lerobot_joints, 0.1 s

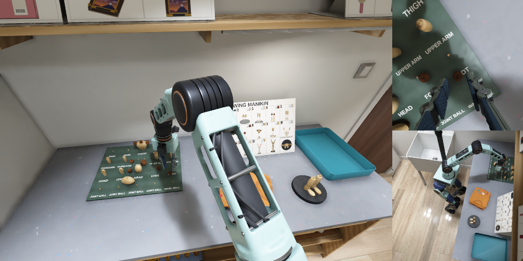R joints -29 49 2 82 -3 50 43, 529 294 849, 0 -1 -100, -18 -98 1, 34. Torso joints 345. Base. Head 3 39. Camera 6 139 1493, 78 4 -63, 5 -100 0
{"j1.pos": -29.1, "j2.pos": 48.8, "j3.pos": 2.3, "j4.pos": 81.9, "j5.pos": -2.6, "j6.pos": 49.8, "j7.pos": 42.6, "grip.pos": 25, "t1.pos": 345.1, "forward.pos": 0.0, "left.pos": 0.0, "turn_left.pos": 0.0, "pan.pos": 2.9, "tilt.pos": 38.9}

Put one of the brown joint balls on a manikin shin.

{"j1.pos": -28.8, "j2.pos": 49.6, "j3.pos": 2.5, "j4.pos": 82.5, "j5.pos": -2.4, "j6.pos": 48.2, "j7.pos": 42.3, "grip.pos": 25, "t1.pos": 345.0, "forward.pos": -0.2, "left.pos": -0.1, "turn_left.pos": 0.0, "pan.pos": 3.0, "tilt.pos": 39.0}
